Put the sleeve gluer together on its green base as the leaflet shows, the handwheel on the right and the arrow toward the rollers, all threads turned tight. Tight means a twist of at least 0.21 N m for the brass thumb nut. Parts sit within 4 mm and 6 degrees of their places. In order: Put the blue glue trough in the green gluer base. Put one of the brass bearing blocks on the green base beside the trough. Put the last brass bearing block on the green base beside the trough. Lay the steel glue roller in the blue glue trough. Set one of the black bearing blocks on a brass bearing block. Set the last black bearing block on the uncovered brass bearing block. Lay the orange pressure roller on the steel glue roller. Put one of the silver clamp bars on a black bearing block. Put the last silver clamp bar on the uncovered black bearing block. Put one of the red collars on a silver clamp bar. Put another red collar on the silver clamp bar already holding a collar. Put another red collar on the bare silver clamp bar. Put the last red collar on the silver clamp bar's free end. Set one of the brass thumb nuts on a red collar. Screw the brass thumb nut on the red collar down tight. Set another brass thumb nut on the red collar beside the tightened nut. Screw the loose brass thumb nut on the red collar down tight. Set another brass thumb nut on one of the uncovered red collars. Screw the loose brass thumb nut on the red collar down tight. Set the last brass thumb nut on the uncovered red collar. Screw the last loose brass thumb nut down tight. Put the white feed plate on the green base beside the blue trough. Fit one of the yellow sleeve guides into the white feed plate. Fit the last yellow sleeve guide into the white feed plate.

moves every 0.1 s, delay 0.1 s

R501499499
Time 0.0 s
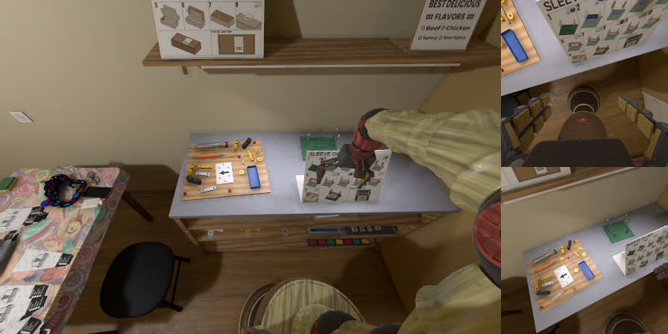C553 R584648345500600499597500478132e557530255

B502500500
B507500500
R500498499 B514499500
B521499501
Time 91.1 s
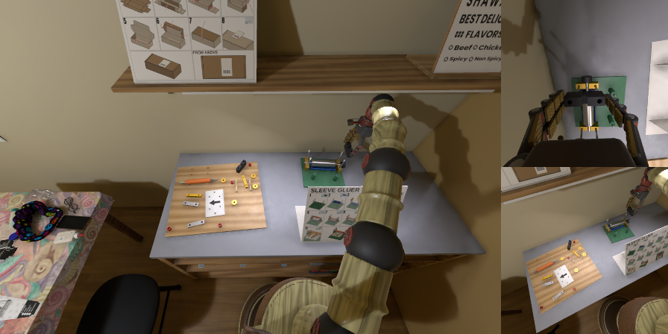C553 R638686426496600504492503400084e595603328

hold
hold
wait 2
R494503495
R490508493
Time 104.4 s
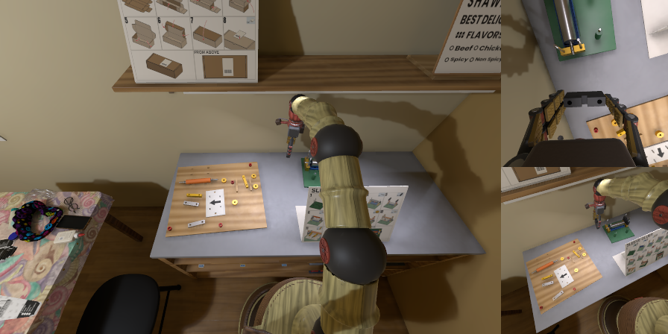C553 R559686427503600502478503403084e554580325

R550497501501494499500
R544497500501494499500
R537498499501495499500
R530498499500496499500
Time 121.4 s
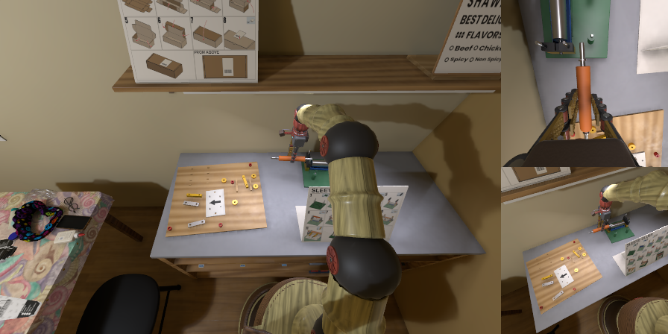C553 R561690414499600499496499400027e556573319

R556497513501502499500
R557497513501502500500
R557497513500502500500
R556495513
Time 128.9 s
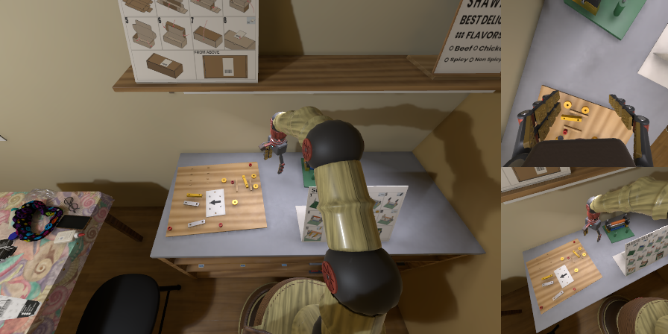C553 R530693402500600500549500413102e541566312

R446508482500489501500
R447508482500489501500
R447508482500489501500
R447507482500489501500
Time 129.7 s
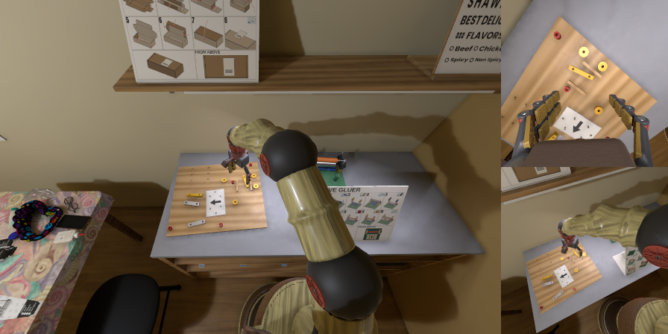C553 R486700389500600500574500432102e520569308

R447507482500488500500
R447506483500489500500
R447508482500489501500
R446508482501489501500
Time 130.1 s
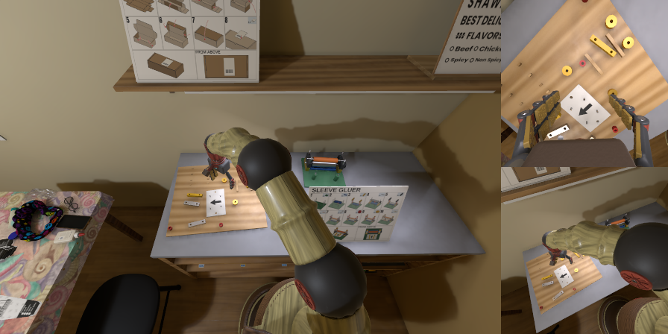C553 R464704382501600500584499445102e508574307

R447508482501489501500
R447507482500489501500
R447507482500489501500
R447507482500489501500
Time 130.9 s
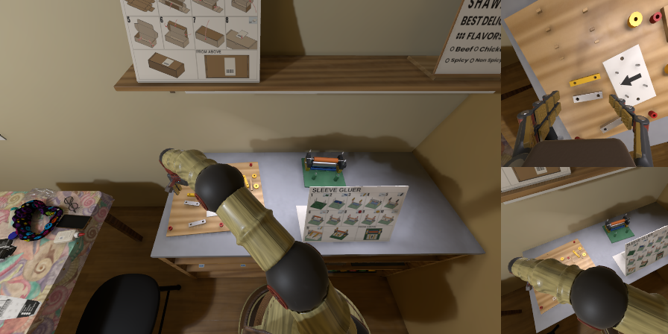C553 R422712369501600500596499474102e485589302

R471503490501494501500
R476501491501495501500
R484501493500497501500
R490500495500498501500
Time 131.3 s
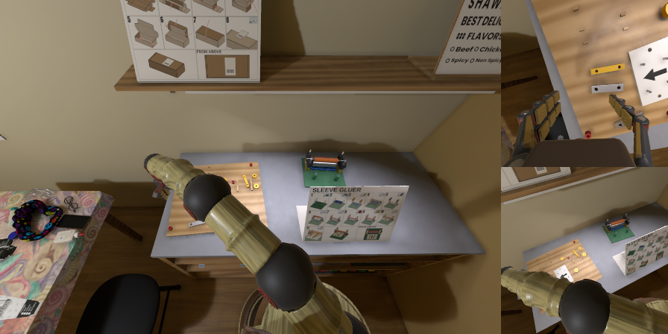C553 R408714365500600500599500483102e478596300

R495499497
hold
R501498499500500500500
hold
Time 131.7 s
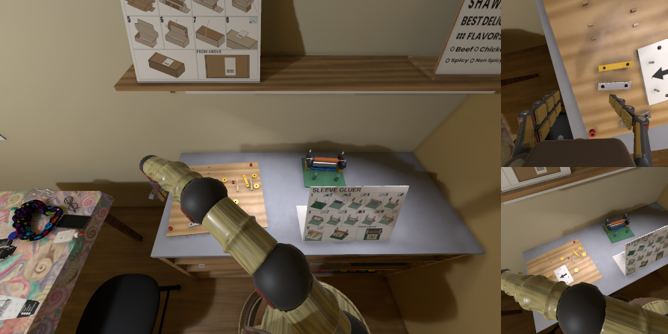C553 R405714364500600500599500485102e477597300

hold
R501498498
hold
R502498498
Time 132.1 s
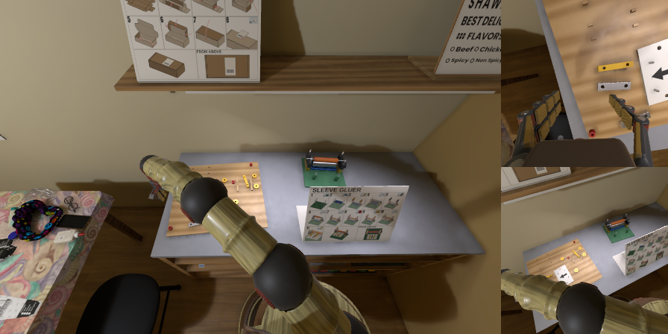C553 R405715364500600500599500485102e477598300

hold
hold
hold
B500499500
B502490500
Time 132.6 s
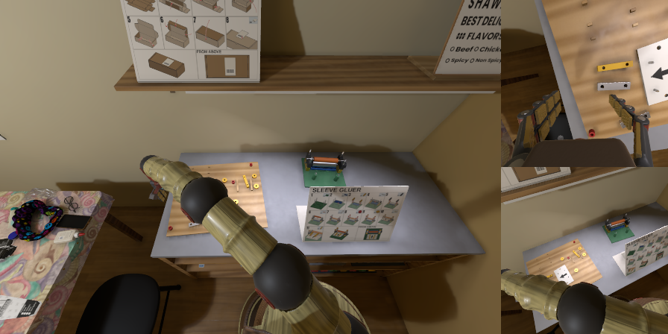C553 R406715364500600500599500485102e477597300

R502497498 B506476500
B509462500
B510457500
R503496499 B509462500
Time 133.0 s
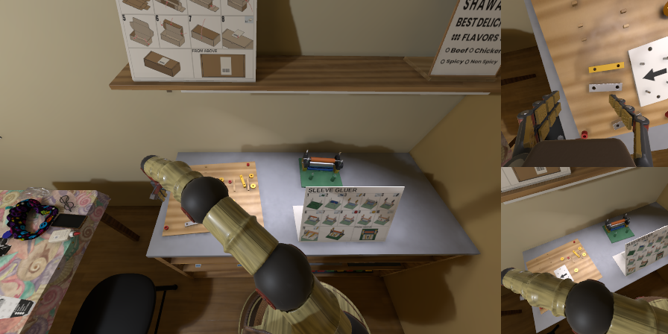C553 R408715364501600500599500485102e480596300

B506476500
hold
hold
hold
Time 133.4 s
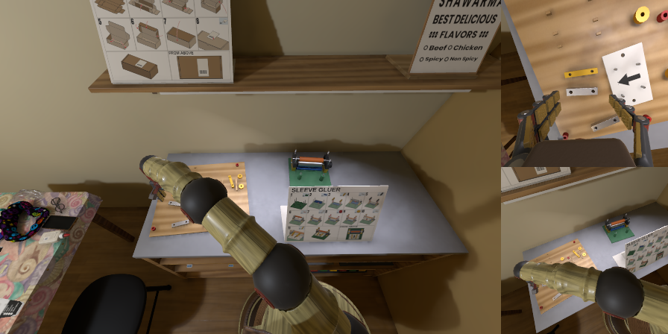C553 R403714364499600500599501485102e473599300

hold
hold
hold
hold
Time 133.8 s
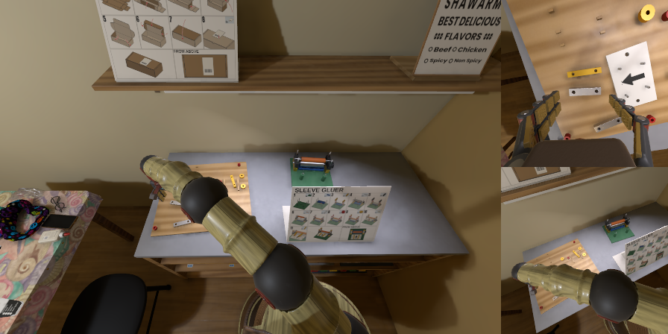C553 R406714364500600500599500485102e478597300

hold
R500498499
R502497499
hold
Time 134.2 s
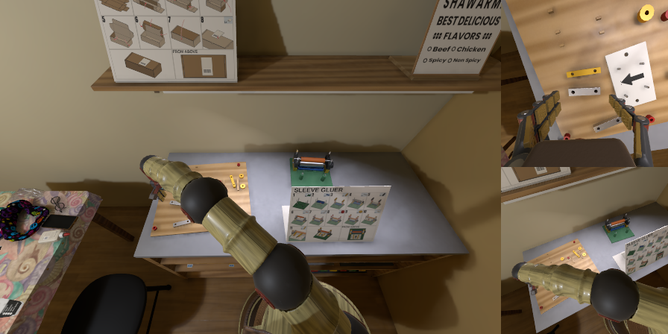C553 R406715364500600500599500485102e477597300

R502498498
hold
hold
R501508500
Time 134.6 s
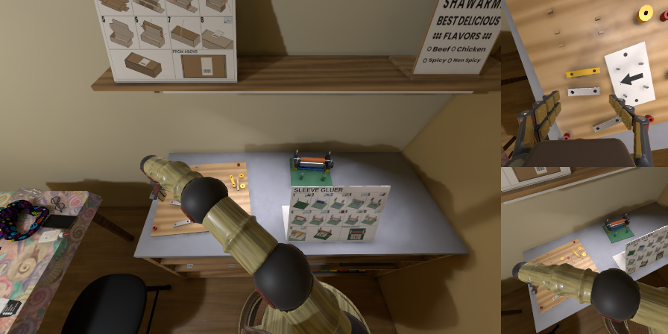C553 R406715364500600500599500485102e477597300

R501517501
R502524501
R501522500
R501516499
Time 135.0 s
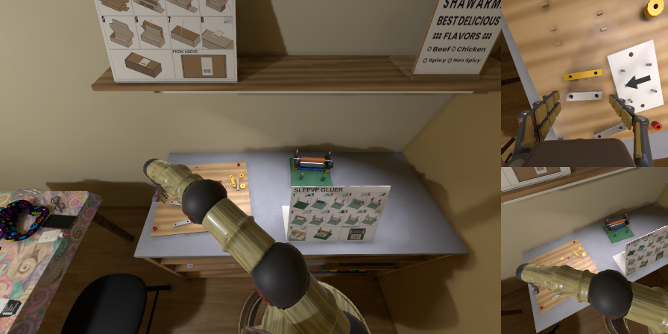C553 R406722365500600500599500485102e476601301

R501510498
R501503498
hold
hold
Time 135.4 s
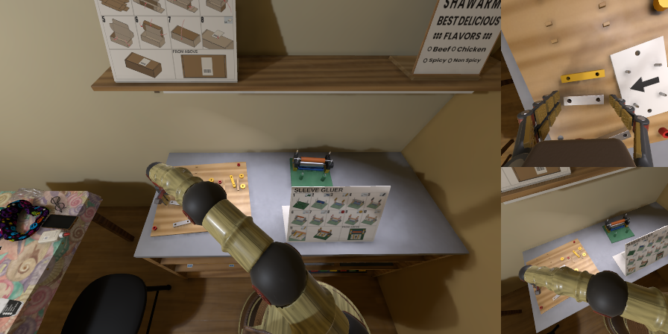C553 R406727365500600500599500485102e475605302

R501498499500500500460
R501498499500500500460
R501498499500500500460
hold
hold
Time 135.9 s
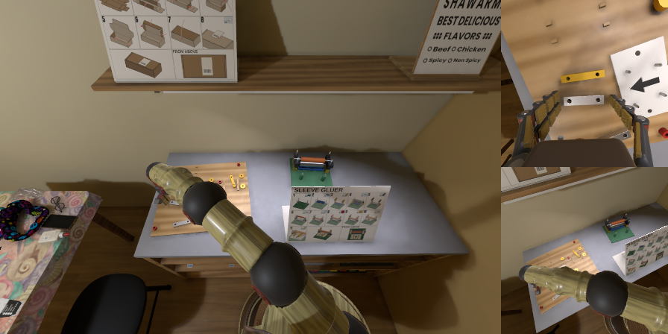C553 R406727365500600500599500485102e475605302

R501498498500500500460
R501498498500500500460
R501498499500500500460
R501498499500500500490
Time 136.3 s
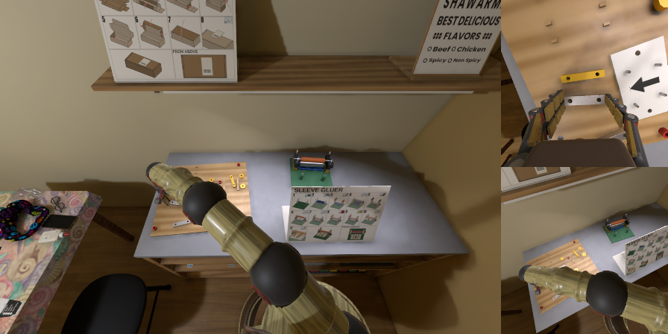C553 R406727365500600500599500485084e475605302

R501498499500500500490
R501498498500500500490
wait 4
R501485499
R501472499
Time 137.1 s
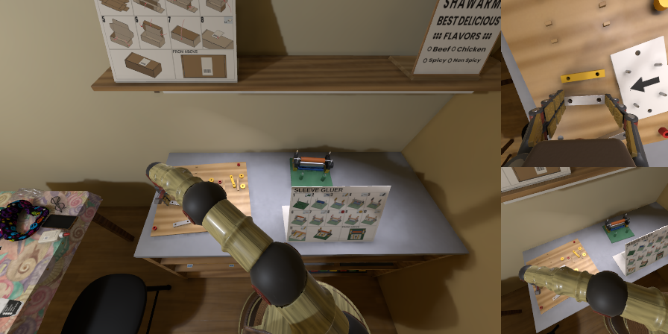C553 R406727365500600500599500485083e475605302

R501460499
R504459499
R512464501500502500500
R521472505500504500500
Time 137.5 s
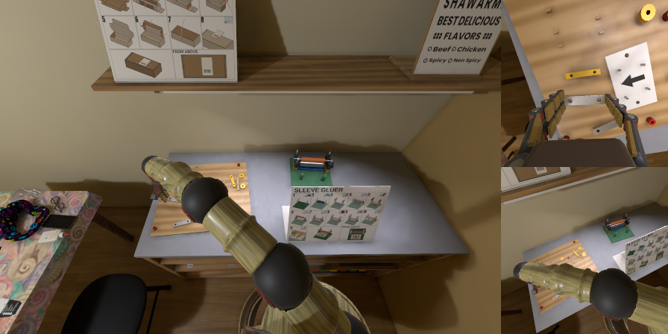C553 R406714365500600500599500485083e478597300

R533482508500507500500
R543488511500509500500
R552491513500510500500
R556490515500511500500
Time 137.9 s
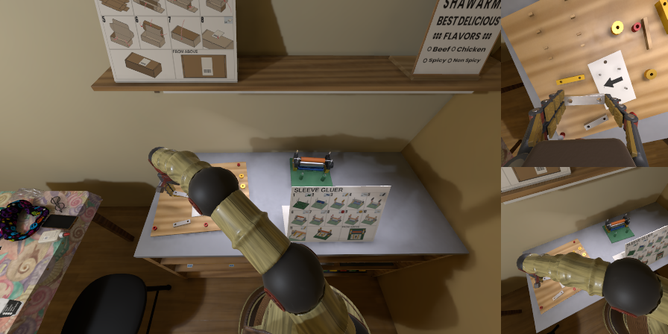C553 R418706368500600500597500476083e485587301

R558490515500511500500
R558491515500511499500
R557490515500511499500
R557490515500512500500
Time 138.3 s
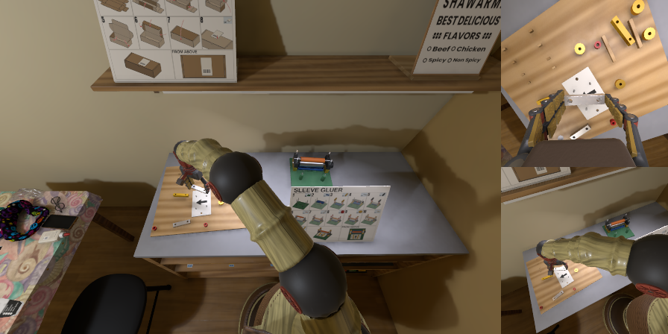C553 R441703375499600500592501462083e497577303

R558490515501512500500
R558490515501511500500
R558490515500511499500
R558491514500511499500
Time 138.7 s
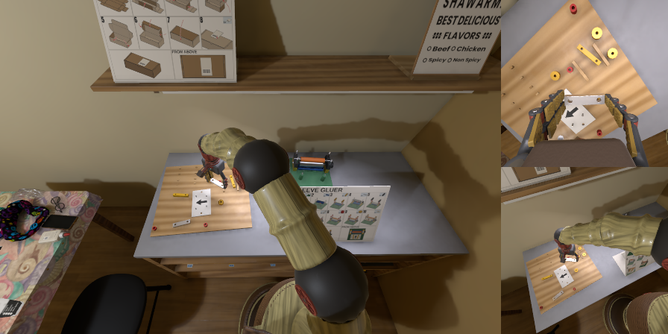C553 R464700381498600501585502447083e510570304

R558490515500511500500
R558490515500511500500
R558489516500512500500
R558490515500512500500
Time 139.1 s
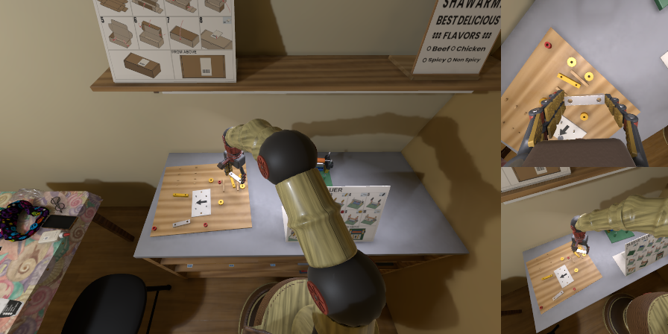C553 R487697388498600501575502434083e522566306

R557490515501511500500
R557491514501511500500
R557491514500511499500
R558492515500512500500
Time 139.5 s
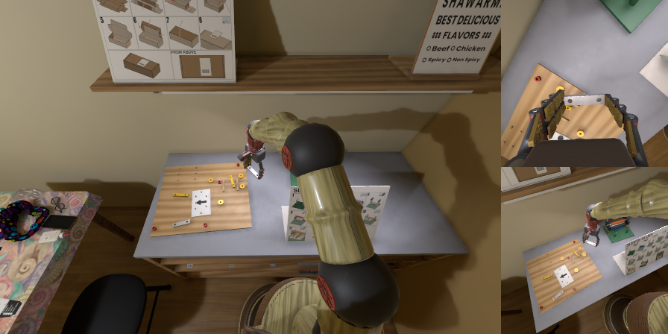C553 R510694394497600502563503423083e533564307

R558493516500512500500
R558494516500512500500
R558494515500511500500
R558496515501511500500
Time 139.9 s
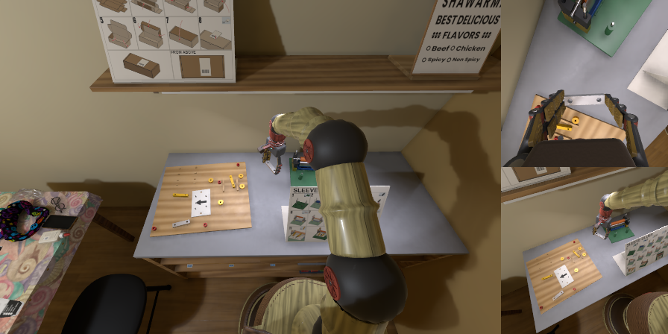C553 R533691401497600502550503413083e544564310

R558497515501511500500
R558498515500511500500
R559497515500511500500
R559498515500512500500
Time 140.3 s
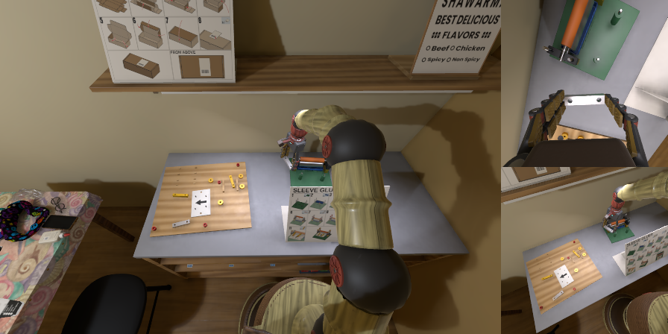C553 R556691407496600502535503406083e554567314

R558498515501512500500
R558498515501511500500
R558497515501511500500
R557498514500511500500
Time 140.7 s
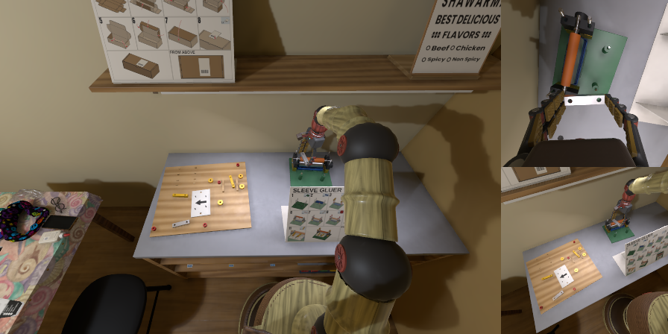C553 R579691414496600503519504402083e566573318

R556498514500511500500
R553498514500511500500
R548498512501510500500
R541498510501508500500
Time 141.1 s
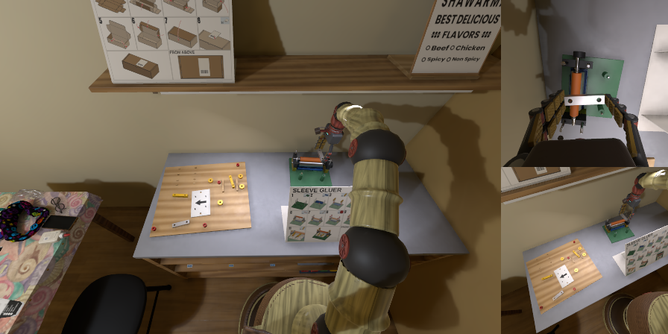C553 R602691420495600503504503400083e577582323

R533498508501506499500
R526497506500505499500
R519498504500504500500
R513498502500503500500
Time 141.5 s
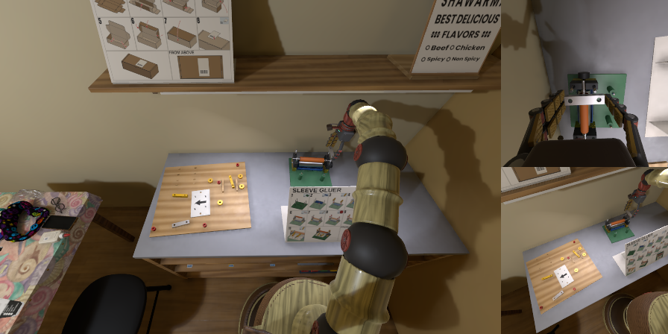C553 R616691424496600503494503400083e584590326

hold
R501497499
hold
hold
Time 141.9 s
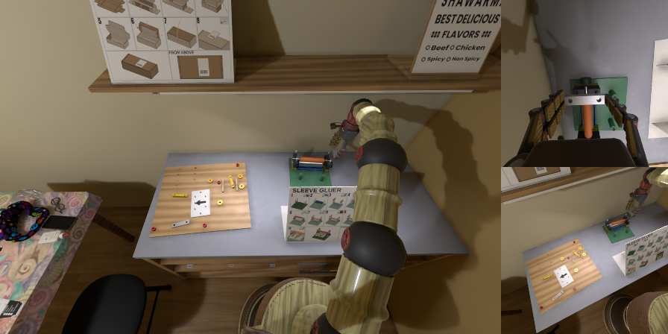C553 R620691425496600503491503400083e586592326

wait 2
R499499499
R498499499
hold
R499498499
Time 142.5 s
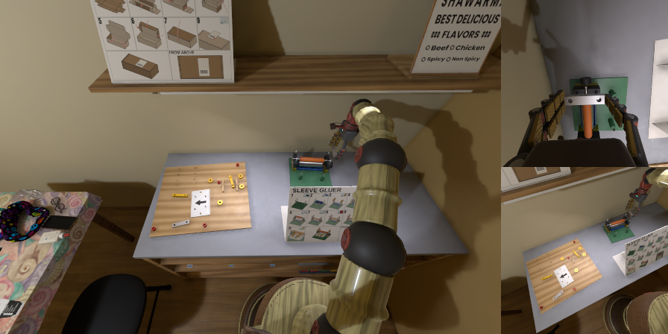C553 R619691425496600503491503400083e586592326

hold
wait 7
R494502497501500500500
R490507496501499500500
R491508497
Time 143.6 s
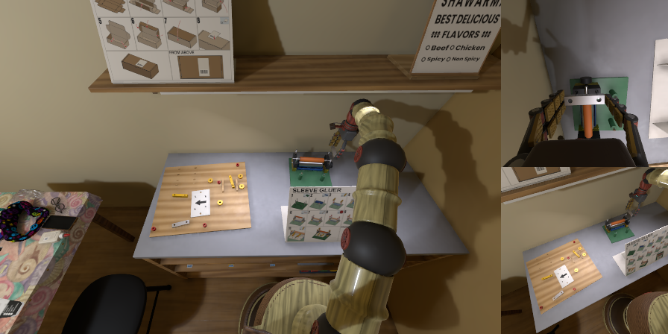C553 R619692425496600504491503400083e585592326

R496506498
R500507499
R501507498
R501506498
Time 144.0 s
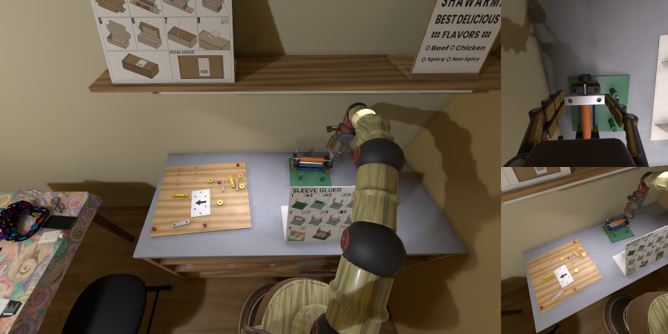C553 R617695425496600504492504400083e585592327

R500505498
hold
hold
hold
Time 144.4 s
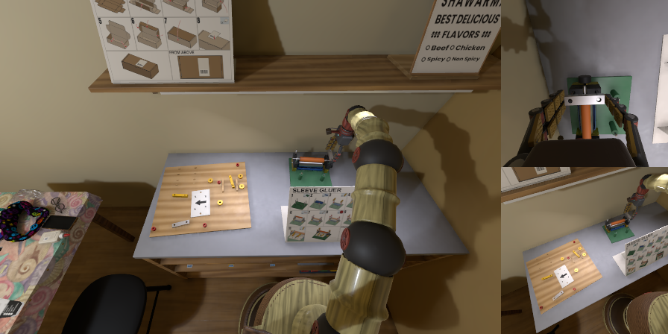C553 R617698424496600504492504400083e585594327

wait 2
R500502498
R501505497
R501509497499500499500
R500511498498500498500
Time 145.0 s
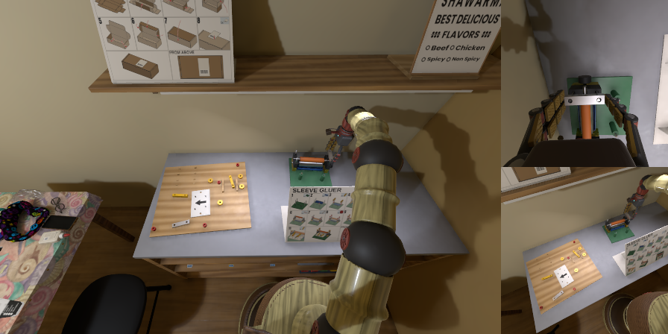C553 R617700424496600504492504400083e585594327

R499514499497500497500
R499514499497500497500
R500511499498500498500
R500507499
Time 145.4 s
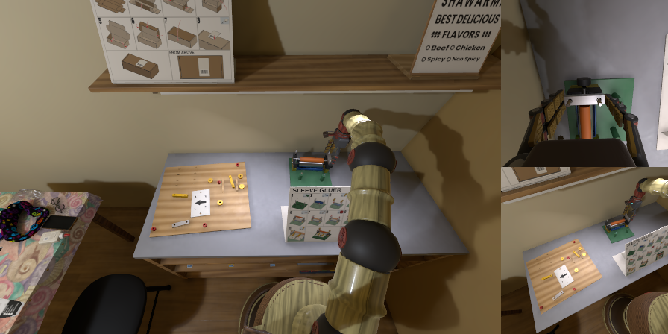C553 R617705424499600501492501400083e584599329

R500503499
hold
hold
R500501498500500500510
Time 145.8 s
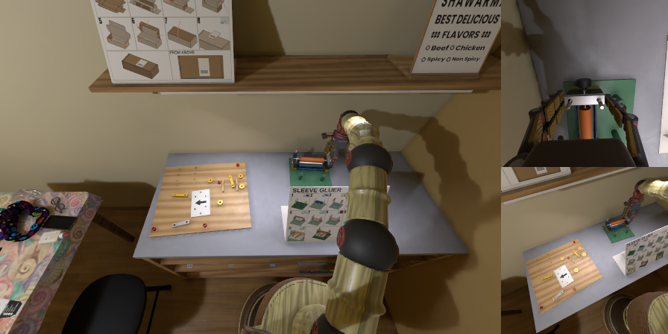C553 R617707425500600500492500400083e584601331

hold
hold
R500500498
hold
